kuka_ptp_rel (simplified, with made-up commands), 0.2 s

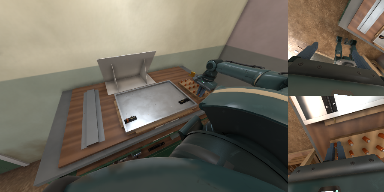R joints 96 108 -105 86 89 -80 -96, 241 -659 53, 1 0 -100, 96 -27 1, 10. L joints 150 55 -113 110 -49 105 -126, 333 249 372, 0 0 -100, 0 -100 0, 110. Torso joints 388. Base. Head -39 42. Camera 94 -53 483, 58 -47 -67, -63 -78 0

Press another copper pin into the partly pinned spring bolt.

R: PTP_REL {A1 -0.02, A2 0.23, A3 0.60, A4 0.26, A5 -0.10, A6 -0.57, A7 0.03}
R: GRIP(0.0)
